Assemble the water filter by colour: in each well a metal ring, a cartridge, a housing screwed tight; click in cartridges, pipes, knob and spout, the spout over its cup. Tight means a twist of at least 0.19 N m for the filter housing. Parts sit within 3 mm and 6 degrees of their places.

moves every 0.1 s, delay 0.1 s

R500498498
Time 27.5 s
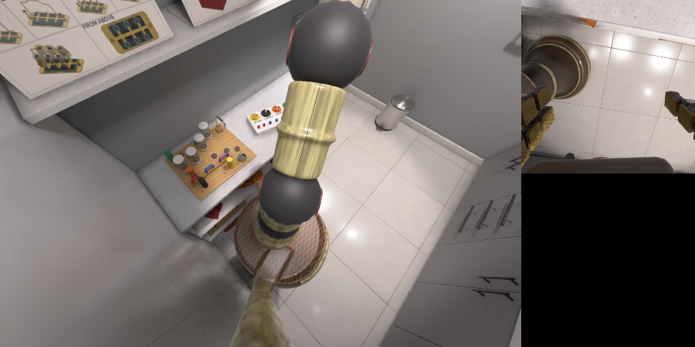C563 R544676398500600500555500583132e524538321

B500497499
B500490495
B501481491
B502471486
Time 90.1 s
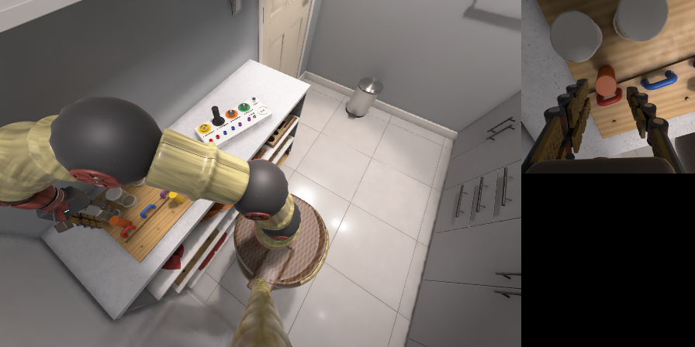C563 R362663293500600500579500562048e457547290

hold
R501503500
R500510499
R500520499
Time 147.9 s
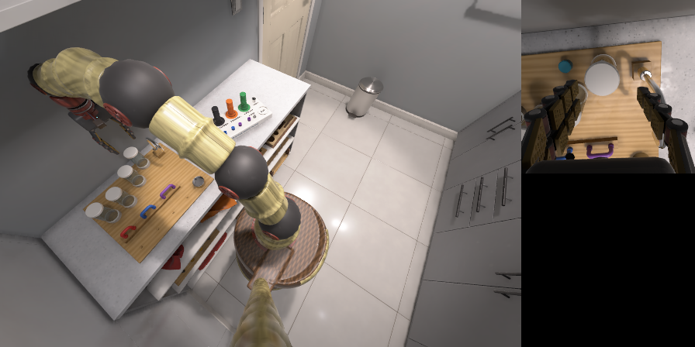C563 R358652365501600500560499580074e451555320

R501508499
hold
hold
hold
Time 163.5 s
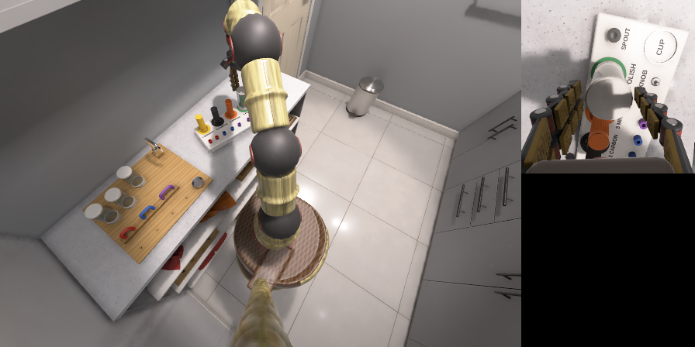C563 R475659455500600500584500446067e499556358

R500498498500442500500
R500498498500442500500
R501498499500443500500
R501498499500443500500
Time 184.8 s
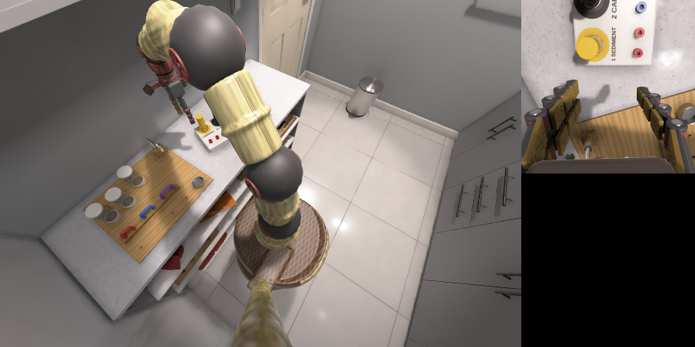C563 R418648399501600500568500426074e483541325

R467497467499480500500
R467497467500480500500
R467497467500481500500
R468497467499481501500
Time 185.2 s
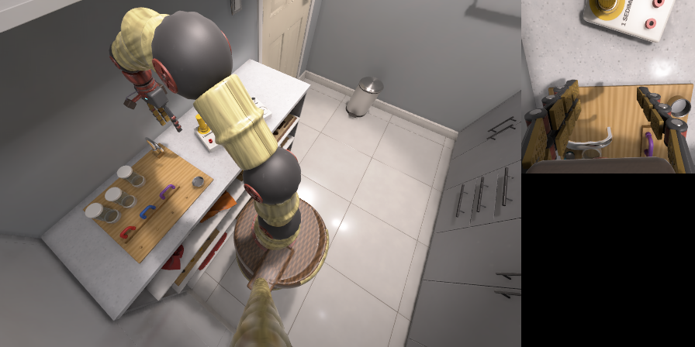C563 R404648386501600501586500448074e478541321

R468497468499481501500
R469498469499480501500
R470498470500481501500
R474499474500482500500
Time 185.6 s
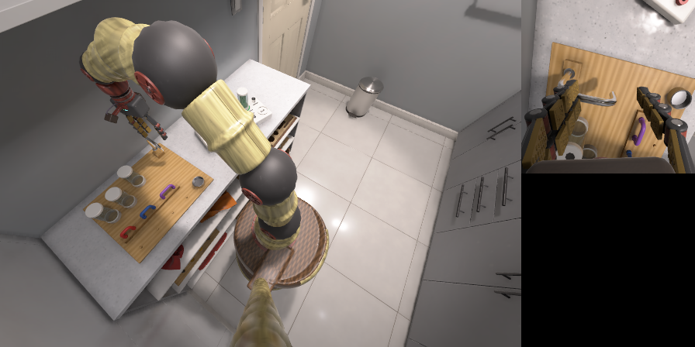C563 R390647373501600500597500474074e472542317

R478499477499484500500
R482500482499488501500
R483500484500490501500
R480501479500488501500
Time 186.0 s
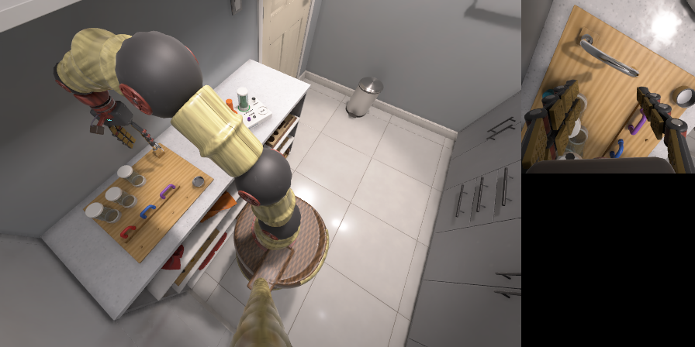C563 R380647363501600500600499497074e467543314

R473502473499485500500
R469504470500483500500
R470506470500482500500
R476506475500483501500
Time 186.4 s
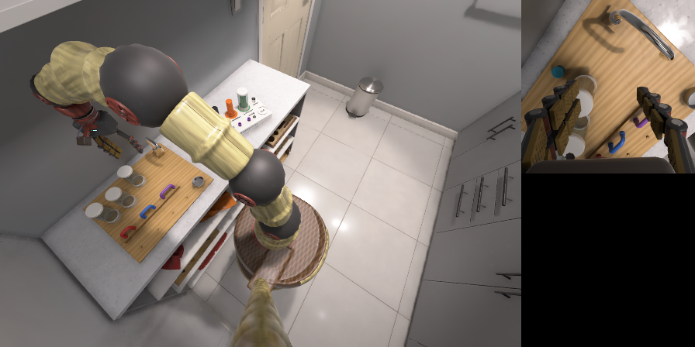C563 R369649352501600501598499517074e460546312

R483505482499486501500
R489505487499491501500
R491507489499495501500
R493510493500498501500
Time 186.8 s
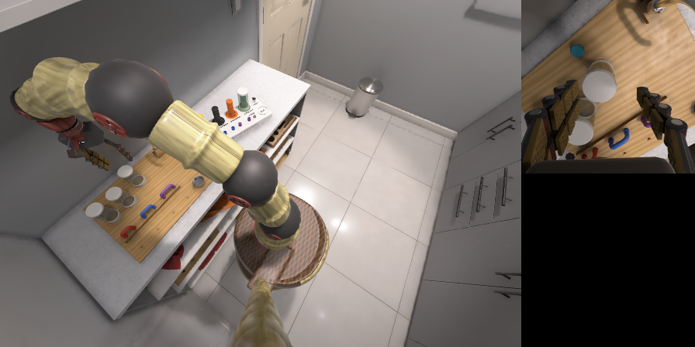C563 R361652344501600500593499537074e455549310

R496511496
R499507498
hold
hold
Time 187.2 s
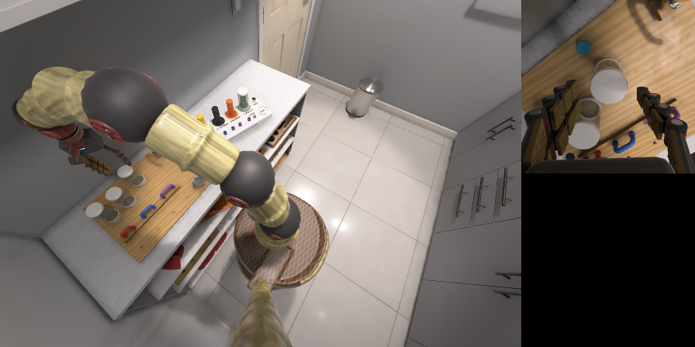C563 R359657341500600501592499539074e453551309

hold
hold
hold
R502499501
R503499502
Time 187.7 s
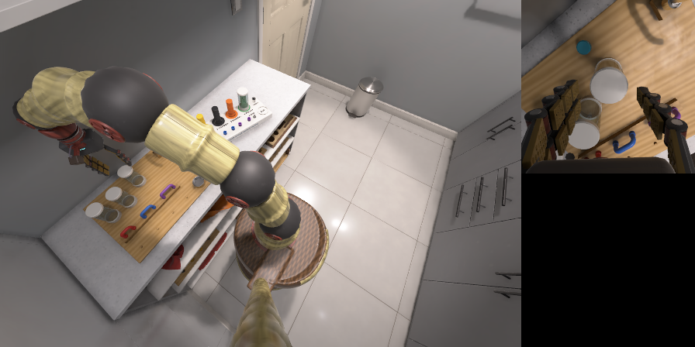C563 R359656341500600500592500538074e453551309

hold
hold
hold
R501504500
R501511500
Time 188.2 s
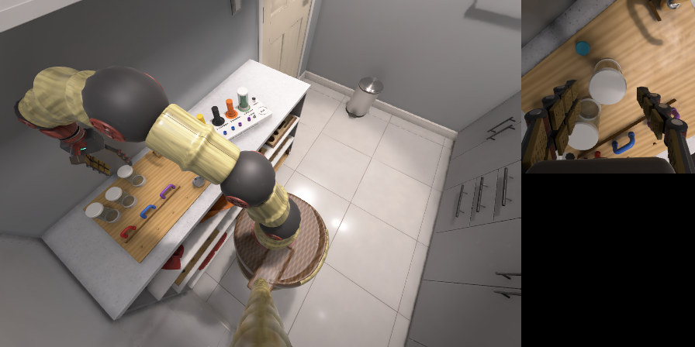C563 R359657342500600500592500538074e453551309

R502523500499500500500
R502530500
R502533500
R502528500500500500474
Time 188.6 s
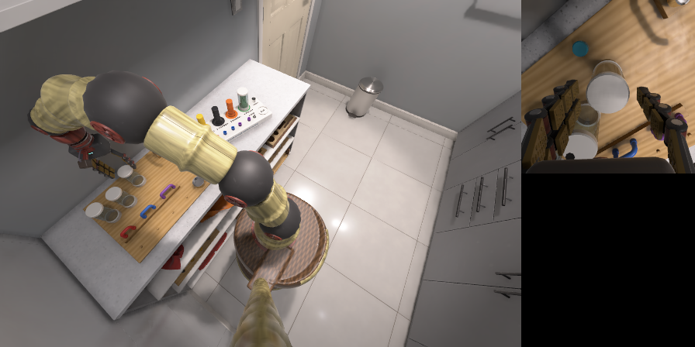C563 R359666342500600500592500538074e450554310

R502521500
R502513500
R502505500
hold
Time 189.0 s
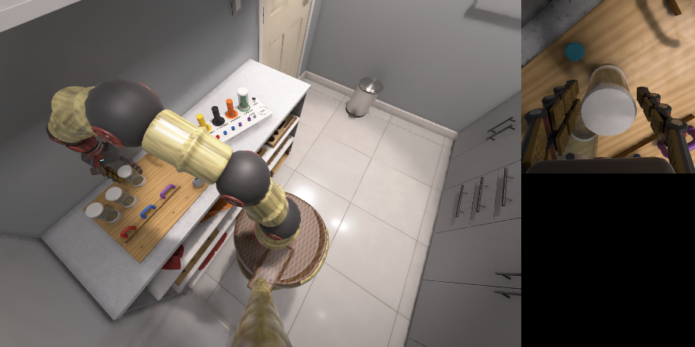C563 R359676342501600500592500538073e447558311

hold
hold
hold
R501497501
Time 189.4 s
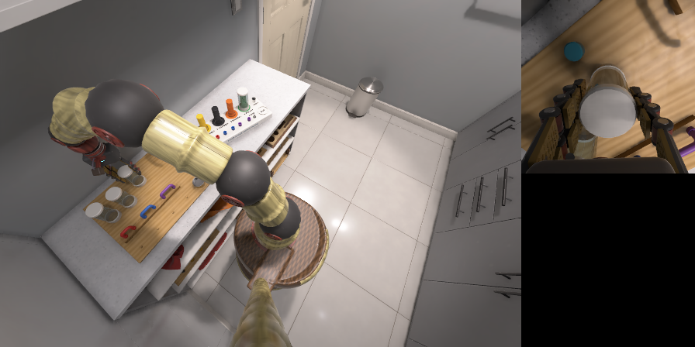C563 R359676342500600500592500538055e447558311

R501492501
R501485500500500500490
R501481500
R502483500
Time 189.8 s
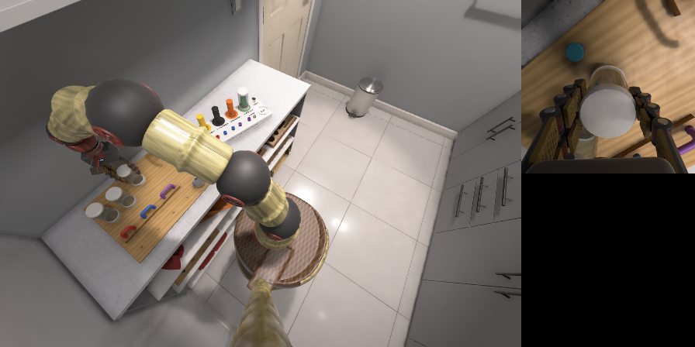C563 R359674342500600500592500538054e448557311

R502489500
hold
hold
hold
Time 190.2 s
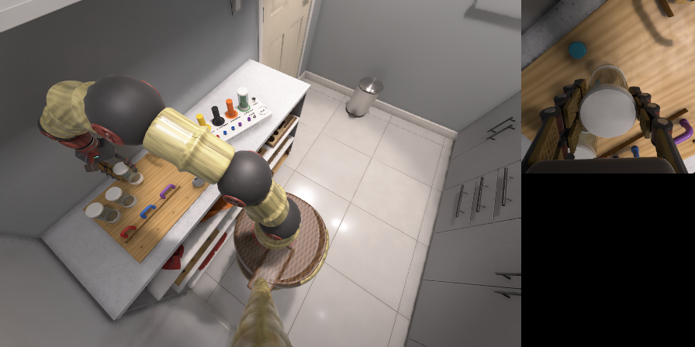C563 R359669342500600500592500538054e449555311

hold
hold
hold
R506493500
R511488500
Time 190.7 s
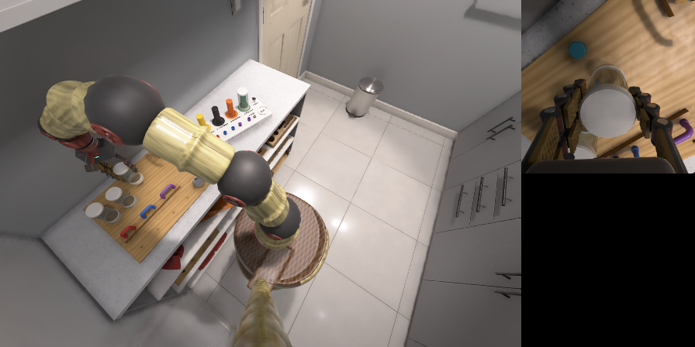C563 R359669342501600500592500538054e449555311

R516486500500497501500
R520488500500494500500
R530489500500490499500
R540489500500486499500
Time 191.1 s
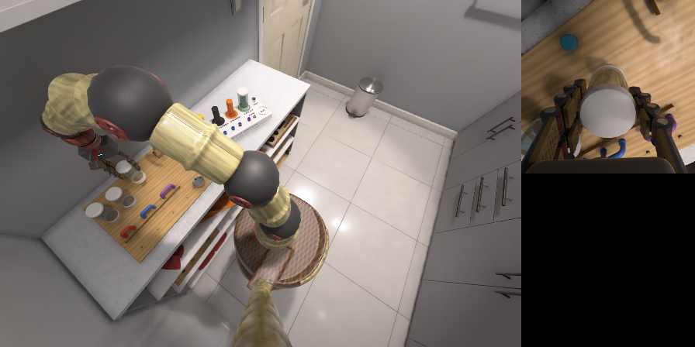C563 R366665342500600500590500544054e454551310

R550488501500483500500
R556487502500482500500
R556487508500482500500
R552487514500483499500
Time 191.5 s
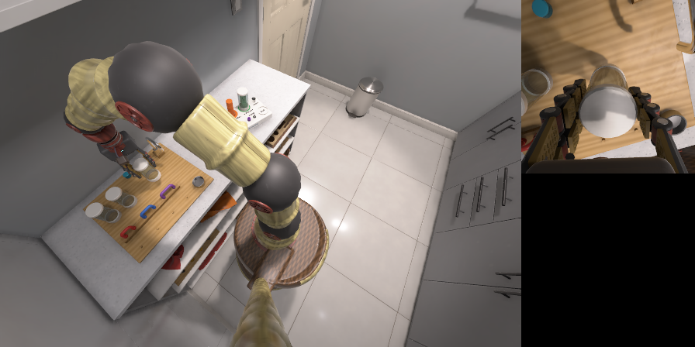C563 R386661342499600500577500564054e469542307

R546488522500483498500
R541489529500482498500
R537489537500482499500
R536488543500482500500
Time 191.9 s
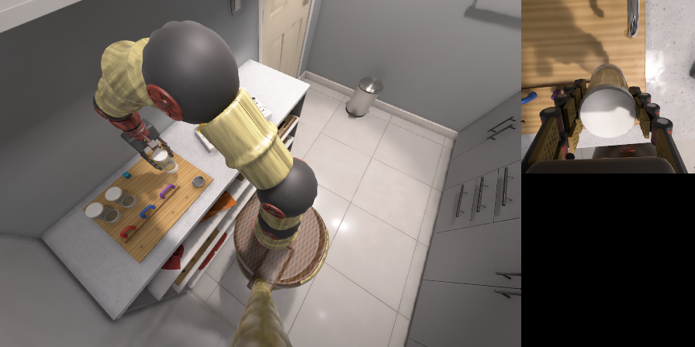C563 R404657352500600500558500582054e482537306

R533487548500482500500
R532488549500482499500
R530488550501483499500
R530488551501483499500
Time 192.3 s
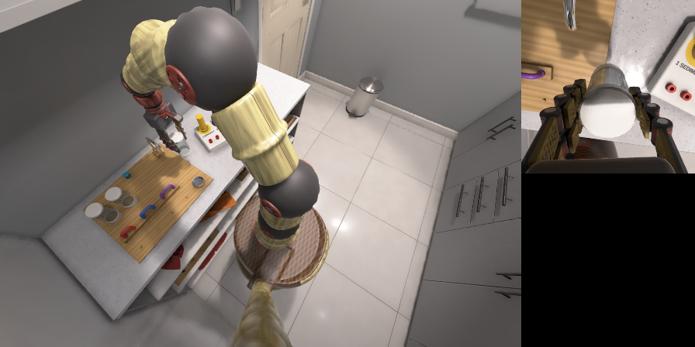C563 R417653371500600499535501594054e488535310

R530488550501483499500
R530488551501482500500
R530488550501482500500
R530488550501483500500
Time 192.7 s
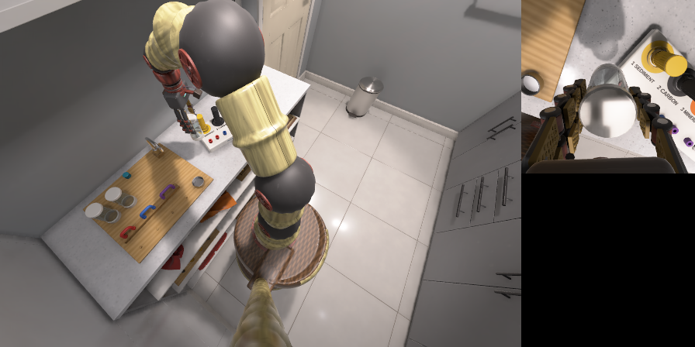C563 R429648392500600499510501599054e490536317

R530488549501483499500
R530488550501483500500
R530488549501482500500
R530489549501482500500
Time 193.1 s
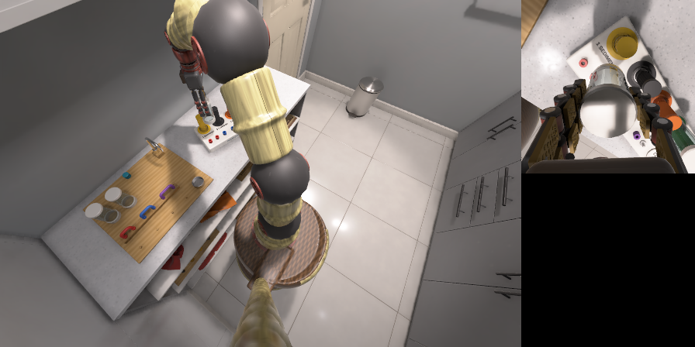C563 R441644412500600499486501599054e492538326

R530488549501483499500
R529489547501483499500
R525491541501484500500
R520494532501486500500
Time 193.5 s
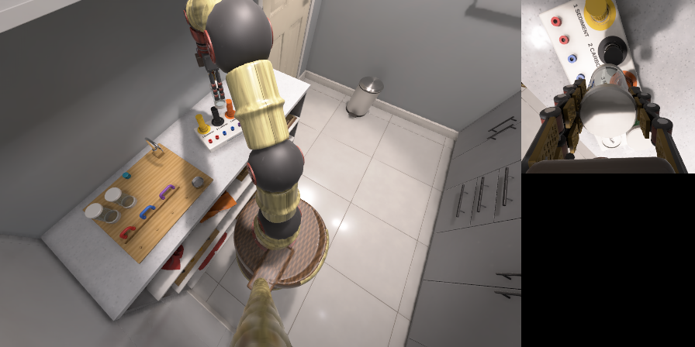C563 R453640432500600499461501592054e493543338

R515497524501490500500
R511500517501494500500
R507506510
R503508504
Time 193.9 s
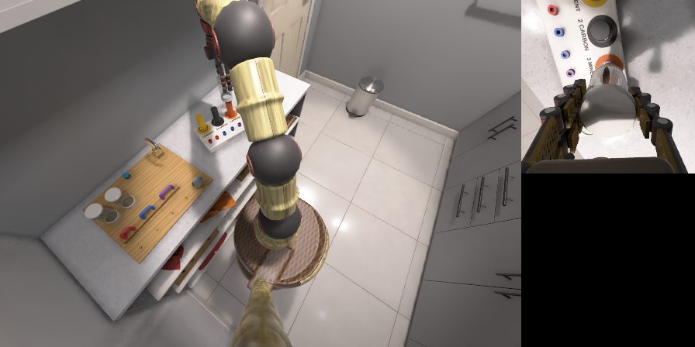C563 R458640442500600499449500586054e494547345

R501506500
hold
hold
R501497499
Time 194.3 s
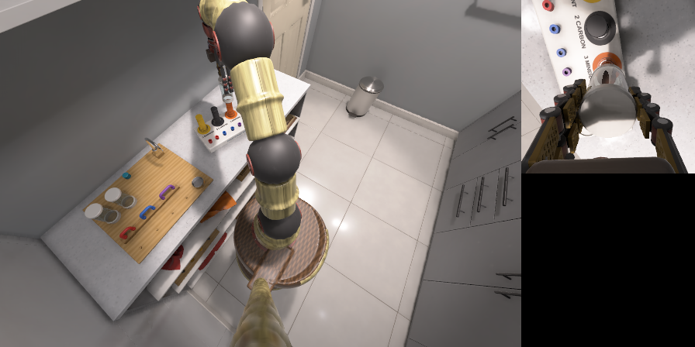C563 R459643443500600500450500586054e494548347

R501499499
R501504498
R500512496501500499500
R500523496
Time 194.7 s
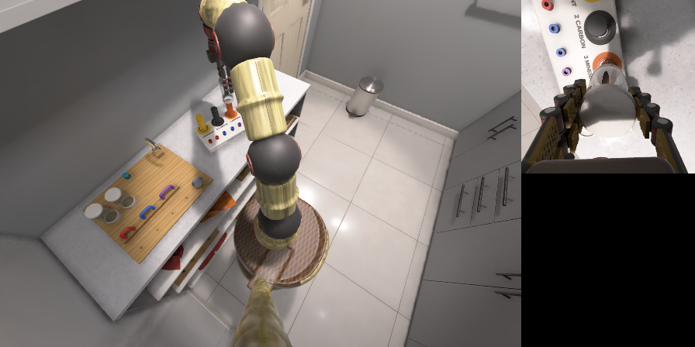C563 R459645443500600500450500586054e494548347

R500531497
R501536498
R501534499
R501526499
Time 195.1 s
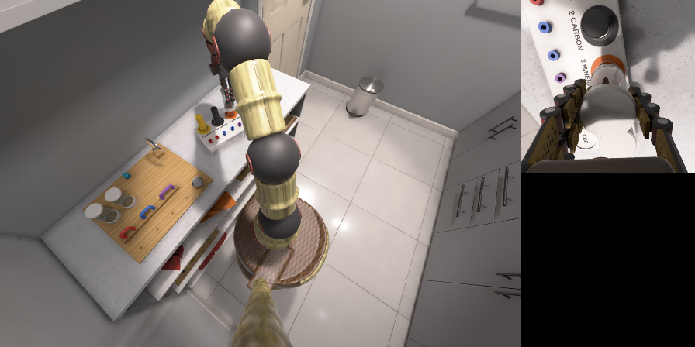C563 R459658442501600500450500586054e493551349

R500517498
R500510498
R500507498
hold
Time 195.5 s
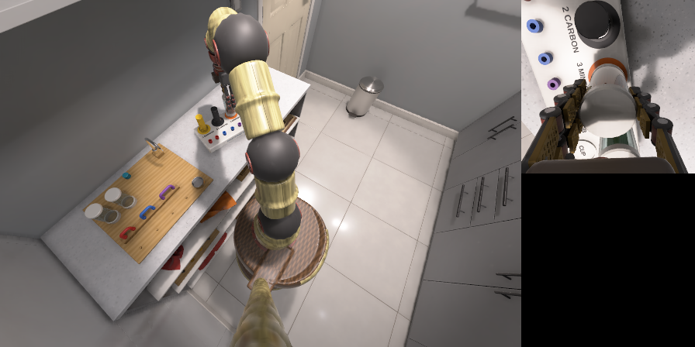C563 R459666442501600501450500586054e492553351

hold
R500504499500508500500
R500504498500518500500
R500504499501534500500
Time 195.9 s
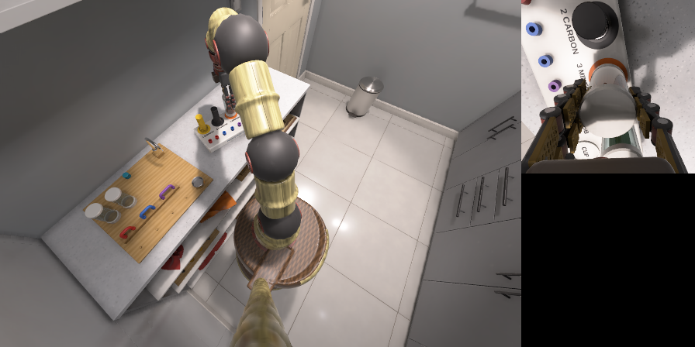C563 R459666443500600500456500590054e492554353

R500501499501548500500
R501501499501556500500
R501500499501557500500
R501500499501557500500
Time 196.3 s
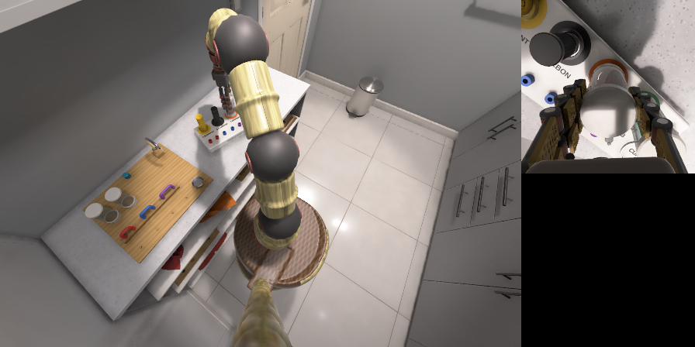C563 R459667442501600500522500598054e492554353

R501500499502558500500
R501500499502558499500
R501500499502558499500
R501500499502557499500
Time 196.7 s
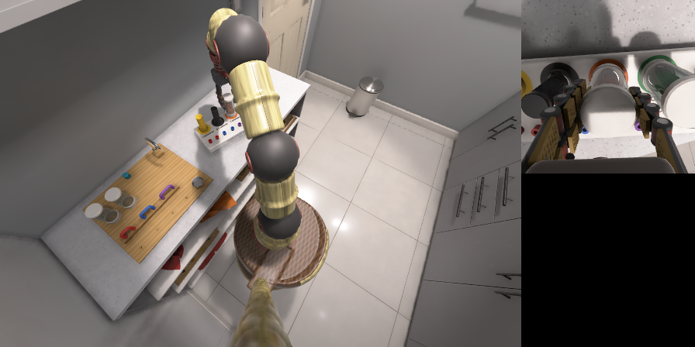C563 R459667442500600499586500551054e492554353

R501500500502557499500
R501500500501558499500
R501500500501558498500
R501500500501558498500
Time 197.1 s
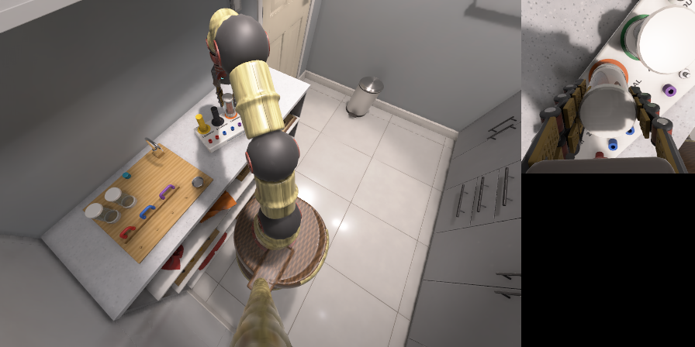C563 R459667442499600500596501472054e492554353

R501499500501557498500
R501499499501557498500
R501499499501558498500
R501499500500558498500
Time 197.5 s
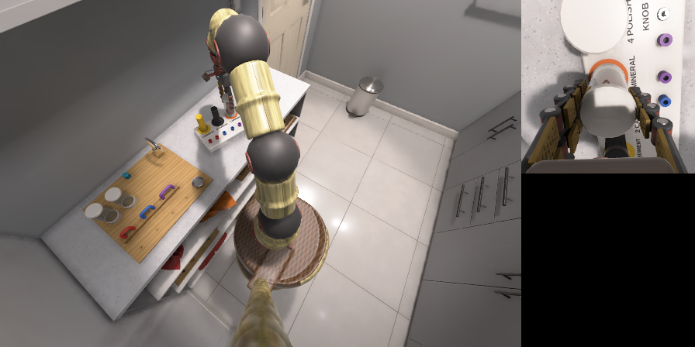C563 R459667442499600500545501411054e492554352

R501499500500557498500
R501499500500557498500
R501499499500558499500
R501499499500558499500
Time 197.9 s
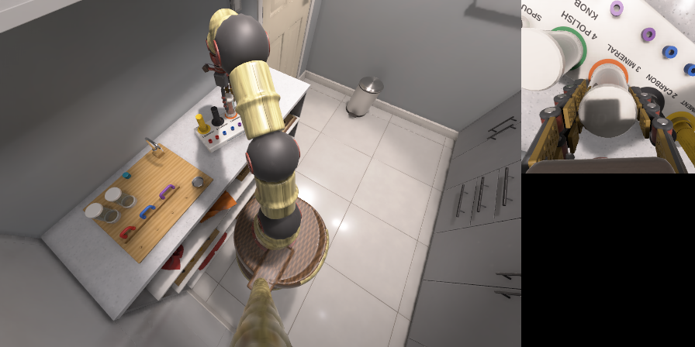C563 R459667442499600501466501406054e492554352

R501499499500554499500
R501499499499535499500
hold
hold
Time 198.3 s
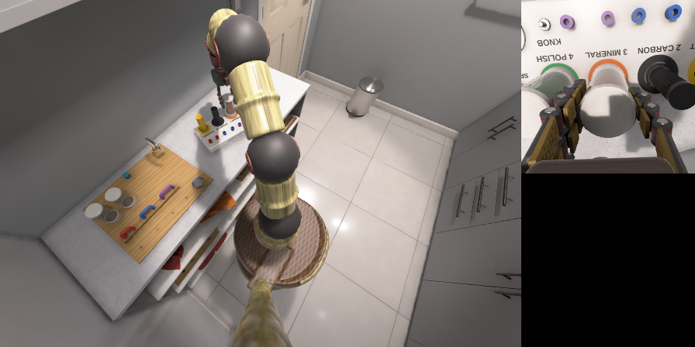C563 R459667442500600501418501443054e492554352

hold
R501499500499501499513
hold
hold
hold
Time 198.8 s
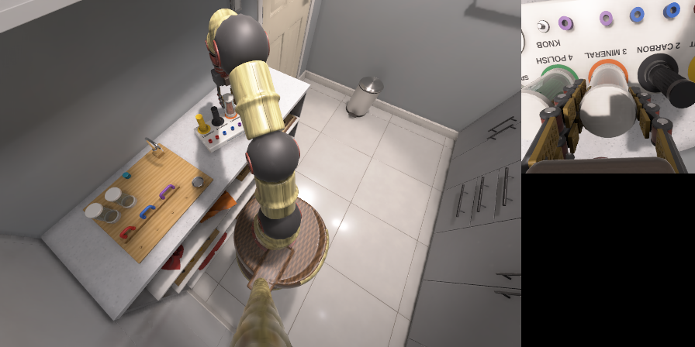C563 R459667442500600501417501444054e492554352

hold
hold
R500497497
hold
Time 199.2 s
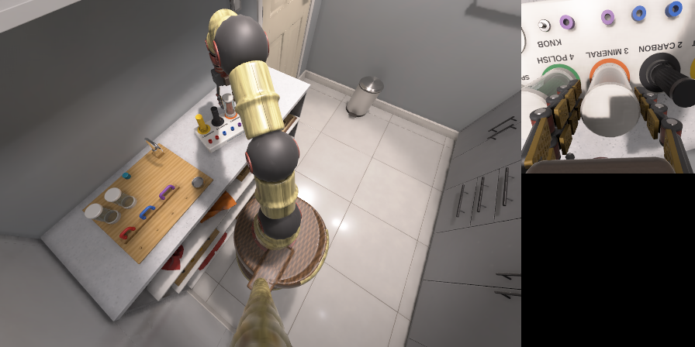C563 R459668442501600500417501444067e492554352

R500488498500495500500
R500473499500488500500
R500468500500475500500
R500480499500460500500
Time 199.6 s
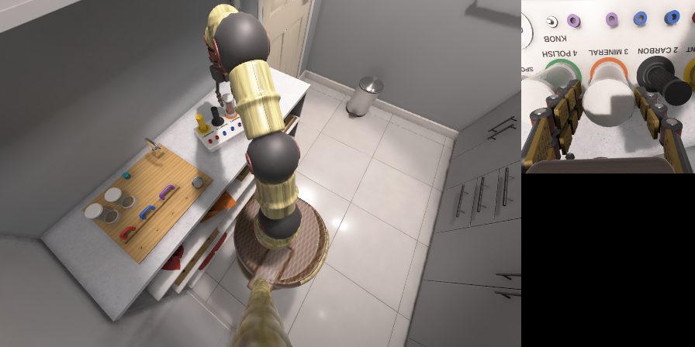C563 R459661442501600500424501434067e492553351

R500495499500449500500
R500500499499445500500
R501499499499444500500
R501498498500445500500
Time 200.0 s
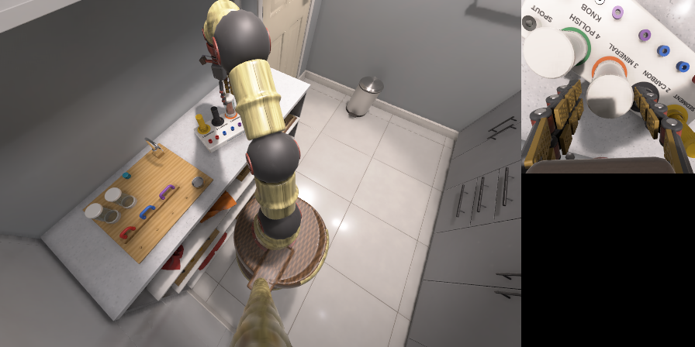C563 R459659442501600500487500401067e493552350

R501497498500445500500
R500498498500445500500
R500499499500445500500
R500499499500445500500
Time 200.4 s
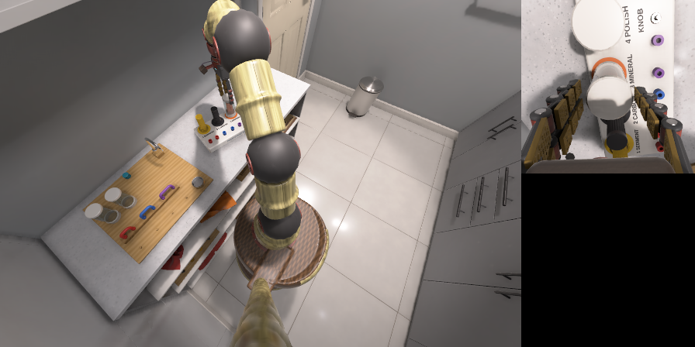C563 R459658442500600501561500421067e493551350

R501498498499445500500
R501498498499445499500
R501498499500445500500
R500498499500444500500
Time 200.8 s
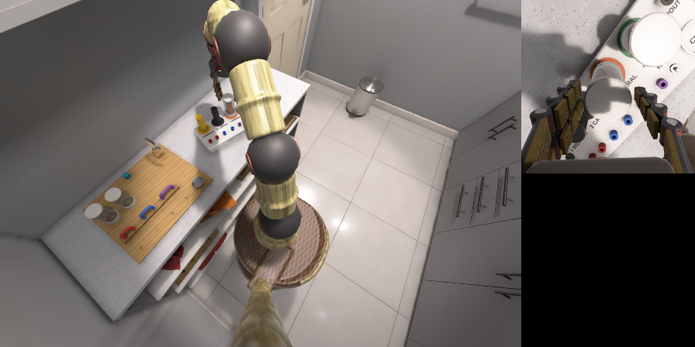C563 R459659442501600500599499488067e493552350

R500498498500444500500
R500498498500445500500
R500498499500445500500
R501498499500445500500
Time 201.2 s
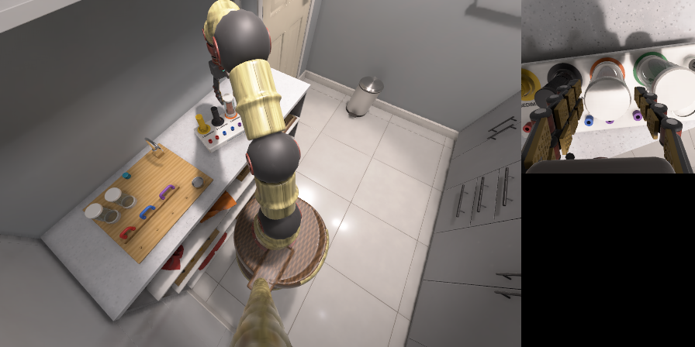C563 R459658442500600500578499563067e493551350

R501498498500445500500
R500498498500445500500
R500498498500445499500
R500498499500445499500
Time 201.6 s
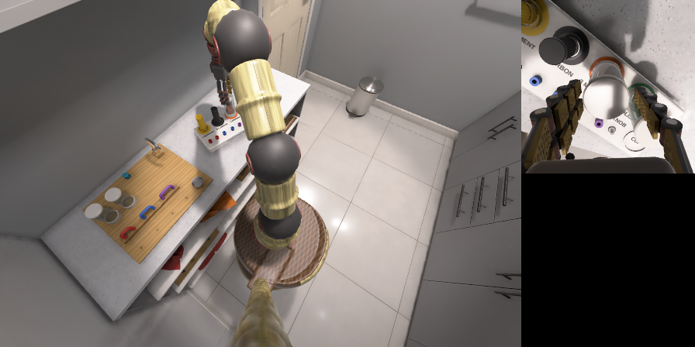C563 R459658442500600501509499600067e493551350

R500498499500445500500
R501498499499445500500
R501498498500454500484
R500498498500472500500
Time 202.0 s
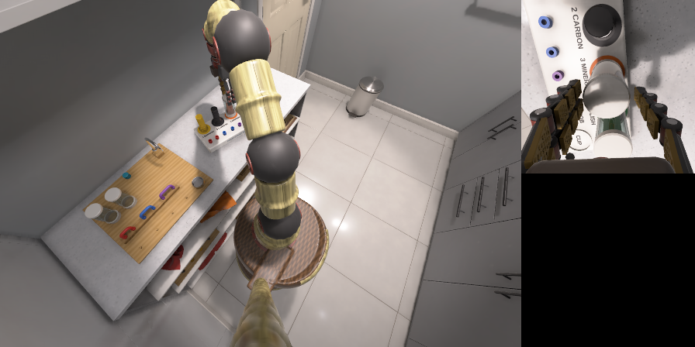C563 R459658442501600500436500577067e493552350

R500498498500487500500
hold
hold
hold
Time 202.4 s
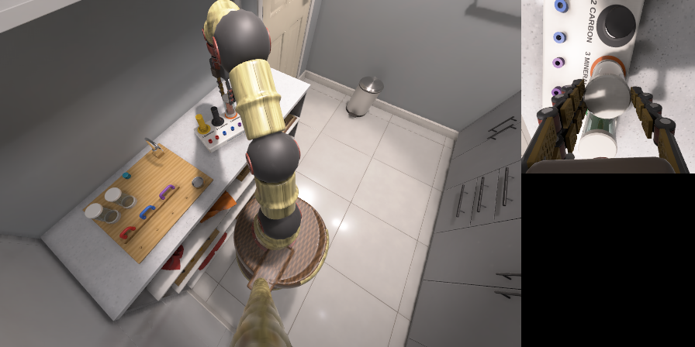C563 R459658442501600500423501564057e493552350

R500499500501505500500
R500500499501512500500
R500500500501525500493
R500500500501541501504
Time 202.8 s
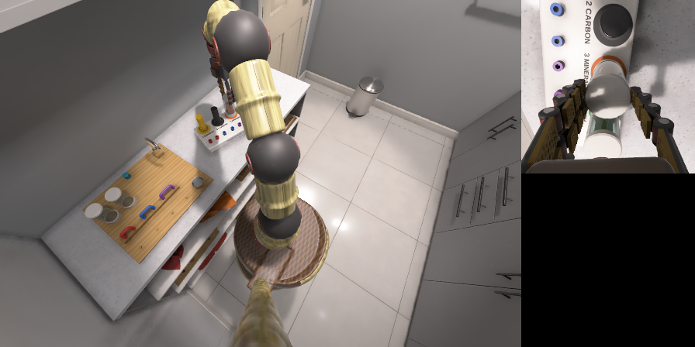C563 R459658442501600500431501573056e492552350

R500500500501551501500
R499500500501555500500
R499500500501556500500
R499500500502556500500
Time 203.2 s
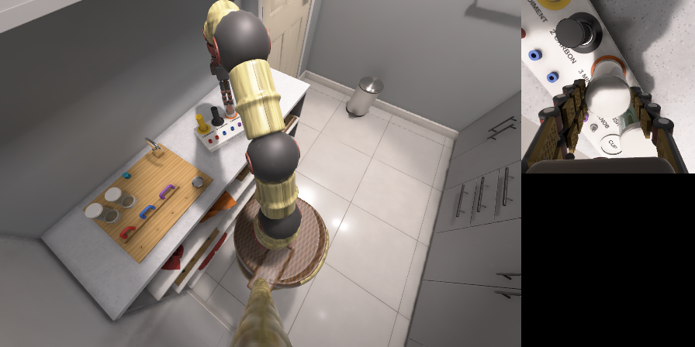C563 R459659443501600499495501600056e492552351

R499500500502556500500
R499500501502556500500
R499500501502556500500
R499500501502556499500
